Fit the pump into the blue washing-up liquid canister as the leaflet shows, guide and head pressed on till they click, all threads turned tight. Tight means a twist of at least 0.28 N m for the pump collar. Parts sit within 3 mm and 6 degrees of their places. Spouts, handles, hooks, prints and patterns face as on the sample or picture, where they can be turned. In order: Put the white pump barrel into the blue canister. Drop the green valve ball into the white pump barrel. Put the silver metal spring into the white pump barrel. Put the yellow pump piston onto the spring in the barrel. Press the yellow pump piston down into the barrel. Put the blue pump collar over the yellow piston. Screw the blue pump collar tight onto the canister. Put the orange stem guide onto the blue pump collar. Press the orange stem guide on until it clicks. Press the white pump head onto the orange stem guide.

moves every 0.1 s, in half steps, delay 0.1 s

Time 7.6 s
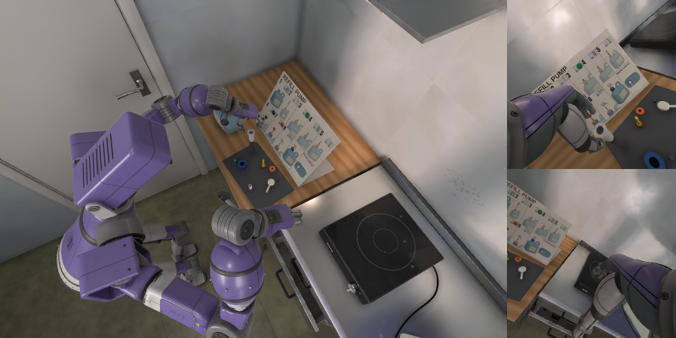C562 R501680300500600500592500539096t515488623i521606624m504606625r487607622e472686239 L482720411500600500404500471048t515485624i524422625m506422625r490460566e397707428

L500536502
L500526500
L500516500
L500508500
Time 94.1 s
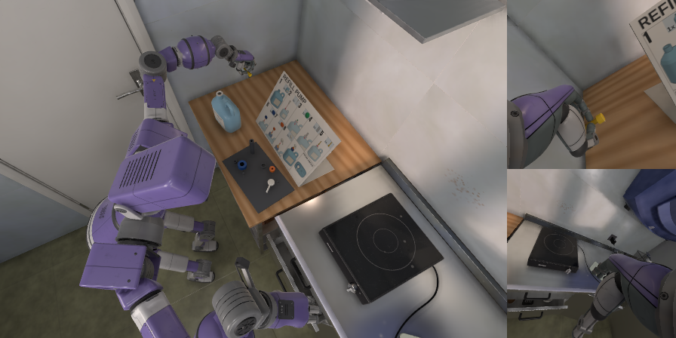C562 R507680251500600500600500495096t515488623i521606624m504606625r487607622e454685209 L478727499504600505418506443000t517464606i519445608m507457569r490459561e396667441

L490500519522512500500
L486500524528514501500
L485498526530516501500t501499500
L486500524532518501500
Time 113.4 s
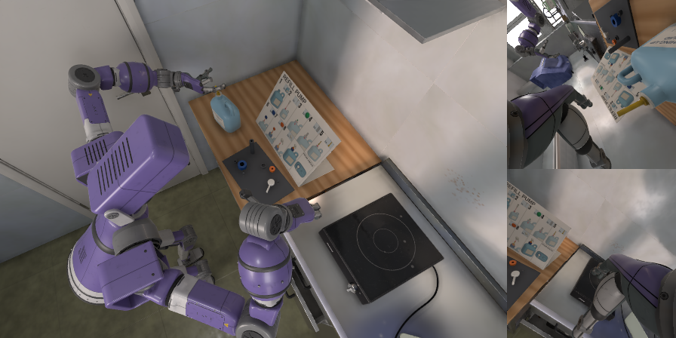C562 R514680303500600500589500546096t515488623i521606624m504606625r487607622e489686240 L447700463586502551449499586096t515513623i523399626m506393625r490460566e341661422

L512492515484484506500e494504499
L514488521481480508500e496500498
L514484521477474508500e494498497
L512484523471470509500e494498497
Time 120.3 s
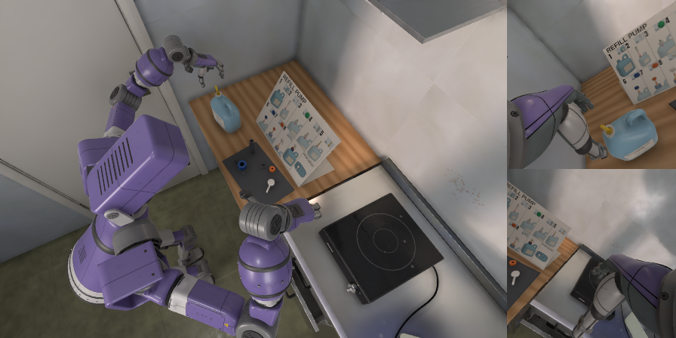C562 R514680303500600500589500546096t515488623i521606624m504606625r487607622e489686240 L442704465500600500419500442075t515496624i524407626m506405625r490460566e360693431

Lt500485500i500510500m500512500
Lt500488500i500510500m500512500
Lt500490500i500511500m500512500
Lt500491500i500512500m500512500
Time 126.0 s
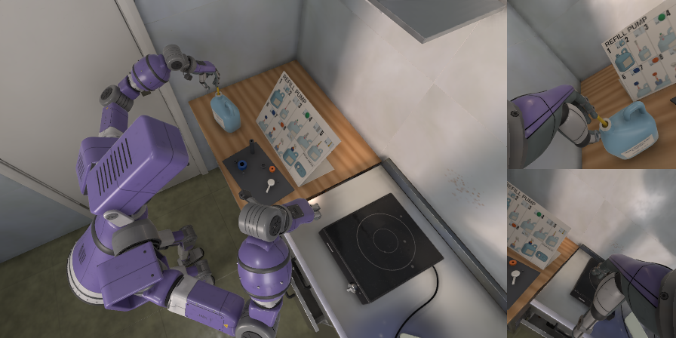C562 R514680303500600500589500546096t515488623i521606624m504606625r487607622e489686240 L440712465503600501419503441021t515471624i524433626m506436625r490460566e353692429

Li501494502
Li501495502
hold
Li501495501
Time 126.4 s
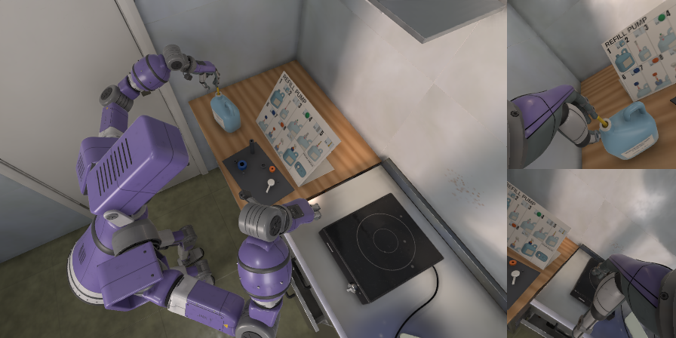C562 R514680303500600500589500546096t515488623i521606624m504606625r487607622e489686240 L440712465503600501419503441021t515471624i524434626m506436625r490460566e352692429

hold
hold
Li501495501
L500522500t500504500i501491500m500495500
L500504500t500510500i501484500m500490500
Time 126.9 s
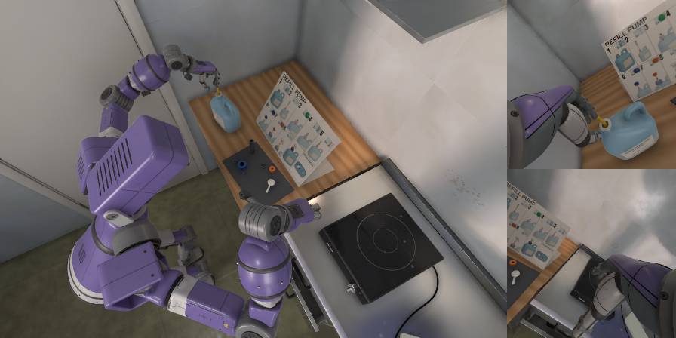C562 R514680303500600500589500546096t515488623i521606624m504606625r487607622e489686240 L440712465503600501419503441021t515471624i524434626m506436625r490460566e352692429

L503486494t500515500i500477499m500485500
L513474473498504504500t500514500i500476498m500487500
L523470447500508502500i499494499
L532488422500512502500i500505500
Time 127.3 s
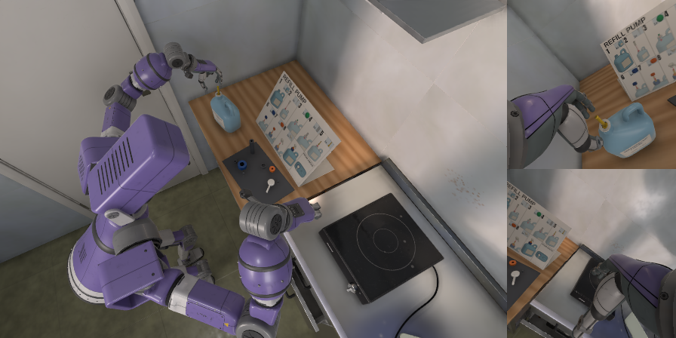C562 R514680304500600500589500546096t515488623i521606624m504606625r487607622e489686241 L440710464501600500419500441049t515483624i524415625m506423625r490460566e355693430

L539506408500514500500i500508501
L542516399500516500500
L542516399498516500500
L542518401498516500500i500501500e536516502
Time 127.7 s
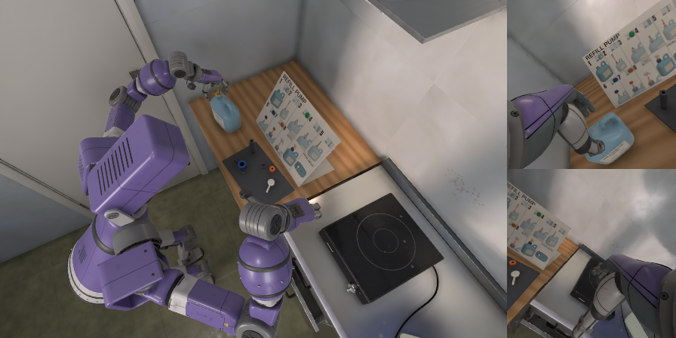C562 R514680303500600500589500546096t515488623i521606624m504606625r487607622e489686241 L448709445500600500413500450057t515489624i524417625m506418625r490460566e360695430

L540520403500516500500
L541526405500516500500
L539534410498514500500
L535546414498514500500
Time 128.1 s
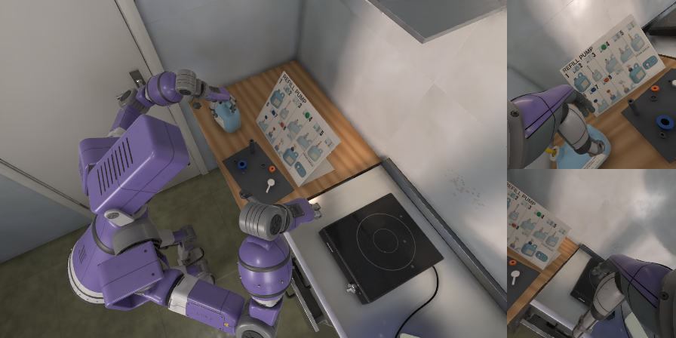C562 R514680303500600500589500546096t515488623i521606624m504606625r487607622e489686241 L456713425500600501408500460057t515489624i524417625m506418625r490460566e368699430

L532552422500512500500
L531560426500512500500
L529568431500512500500
L526580435498512500500
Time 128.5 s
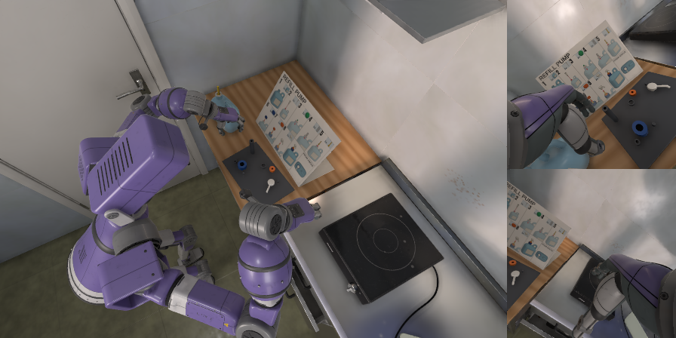C562 R514680303500600500589500546096t515488623i521606624m504606625r487607622e489686241 L462722410500600500406500467057t515489624i524417625m506418625r490460566e377707429

L522584441498510500500
L519576452500508498500
L516564460500506498500
L511542475500504500500
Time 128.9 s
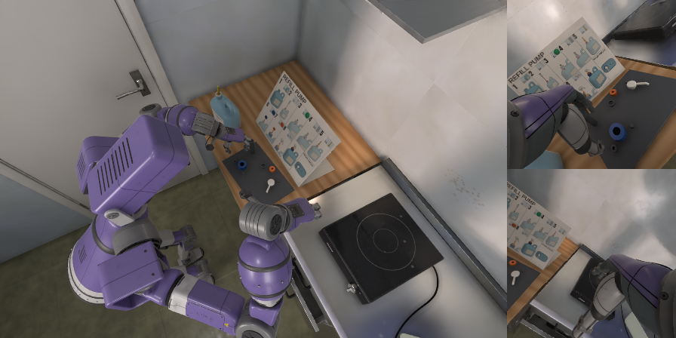C562 R514680303500600500589500546096t515488623i521606624m504606625r487607622e489686241 L468740396500600500403500475057t515489624i524417625m506418625r490460566e381716425

L506526483500504500500
L503510494e500500500
hold
L500500500
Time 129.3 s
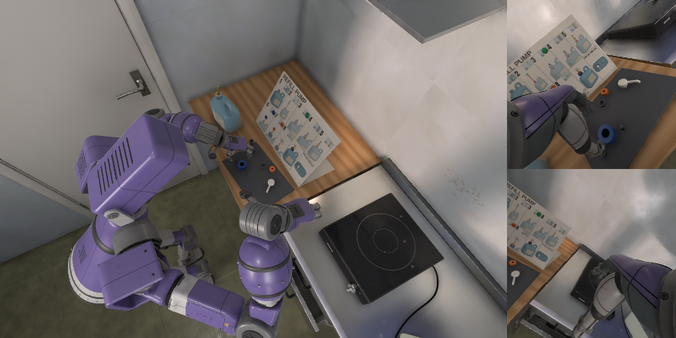C562 R514680303500600500589500546096t515488623i521606624m504606625r487607622e489686241 L469746393500600500403500478057t515489624i524417625m506418625r490460566e382719423

hold
L500502500
L500510502
L500520502
L502536502
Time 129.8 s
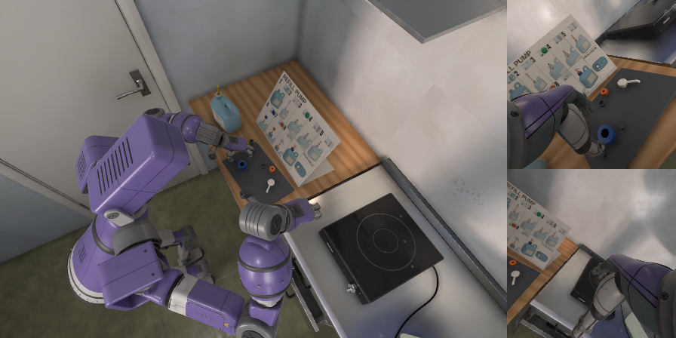C562 R514680303500600500589500546096t515488623i521606624m504606625r487607622e489686240 L470747392500600500402500478057t515489624i524417625m506418625r490460566e382719423

L502548502
L502552502
L500550500
L500542500
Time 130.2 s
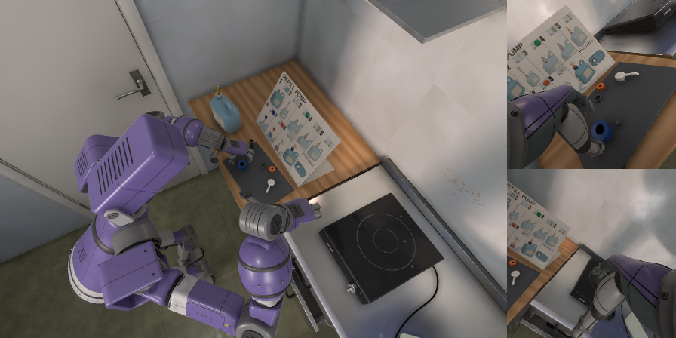C562 R514680303500600500589500546096t515488623i521606624m504606625r487607622e489686240 L470755393500600500402500478057t515489624i524417625m506418625r490460566e380722422

L500532500
L500522500
L500512500
hold
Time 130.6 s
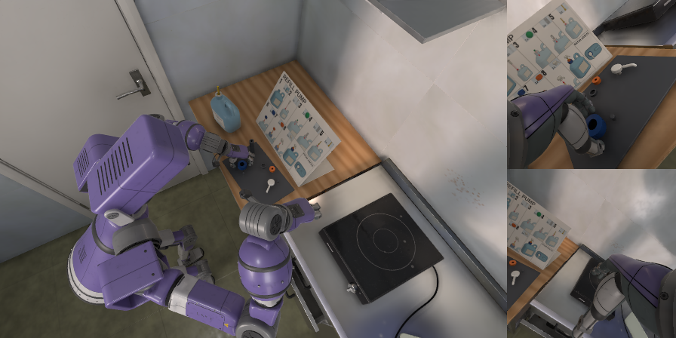C562 R514680303500600500589500546096t515488623i521606624m504606625r487607622e489686240 L470762393500600500402500478057t515489624i524417625m506418625r490460566e378725421

L500502500
hold
hold
R497502510502500502500t500504501i500497501m500496500r500496500 Lt500496500i500504500m500504500
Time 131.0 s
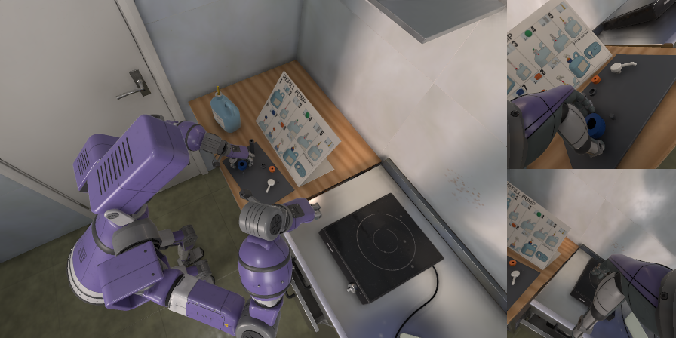C562 R514680303500600500589500546096t515488623i521606624m504606625r487607622e489686240 L470763393500600500402500478057t515489624i524417625m506418625r490460566e378725420

R494506523504500504500t500509501i500491501m500491500r500491500e500494498 L500498500t500490500i500510500m500509500
R486514544511498507500t500511501i500489501m500488500r500488500e500492500 L500488500t500488500i500512500m500511500
R480518560515498509500t500513500i500488500m500488500r500488500e500488500 L500476500t500497500i500504500m500504500
R474526581521496512500t500512500i500489500m500488500r500488500e503492510 L500452500t500495500i499502500m500502500r500500499
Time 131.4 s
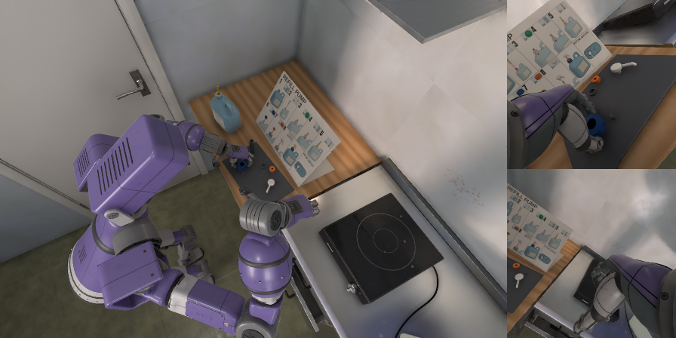C562 R513681308498600503589501547085t515497624i521596626m504598625r488598622e489685241 L470762393500600500402500478040t515481624i524426625m506426625r490460566e378725421

R473530591524496514500t500512500i500489500m500488500r500488500e509506525 L500434502500498500500t501488498i499505499m500504499r500500497
R472532597526496515500t500513500i500489500m500488500r500488500e512520539 L499418510500494500500t502479495i499510498m500509497e518466516
R470532602526496515500t500512500i500489500m500488500r500488500 L498412520500488502500i499511498m500509497r500500497
R470530600526496515500t500499500i500499500m500499500r500495500 L496408537500480500500t501481495i499513497m500511497r500500497
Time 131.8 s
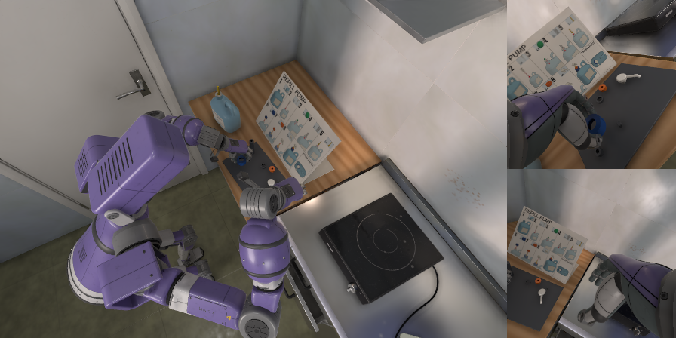C562 R507687327488598518587501549055t515512624i521582626m504582625r488582622e491686246 L470750394500600500403500476035t515477624i524427625m506428625r490460564e381720423

R470532600526496515500t500505499i500497499m500498499r500495500 L493410549500474500500r500500497
R470534598524498516500t500500499i500497500m500497500 L488416560500470500500t501481495r500500497
R470534598524498514500t500504500i500495500r500497500 L487422566500468502500t501480495i498511498m500509497r500499497
R470534598524496514500t500503500i500496500m500496500 L481432572500466502500
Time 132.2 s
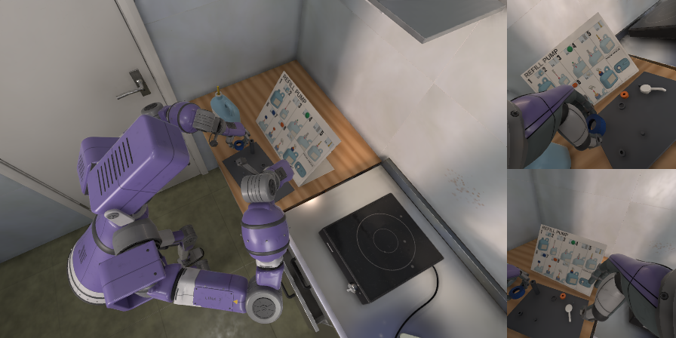C562 R500693348477591534586502551043t515518624i521576625m504577625r488574622e493692257 L468731403500600500408500460034t515477624i524428625m506429625r490460560e384712426

R470534598524496514500t500508499i500496499m500499499 L478440577500464500500
R466536600524498514500t500501500i500499500m500498500 L472448583500464500500r500499498
R464536598521498512500t500502500i500498500 L469456588500466500500e473464513
R464536596519498510500t501508499i500494499m500496500 L465468592500466500500e467468511
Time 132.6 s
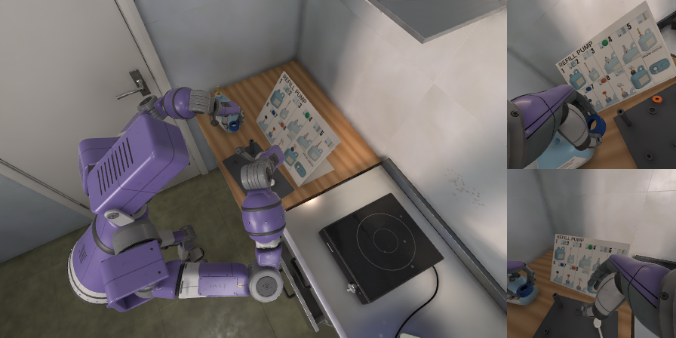C562 R494699366468583546584503554035t515523623i521572625m504573625r488573622e493701268 L465720416500600500419500441034t515477624i524428625m506429625r490459558e382706428

R464538598519498510500t500502500i500499500m500499500 L462474596502464500500r500499499
R462540598517498510500t500497501i500503501m500501500 L458478601502464500500
R462542596515498511500i500504501 L458478601502464500500
R462542596515498509500 L456480601500464500500
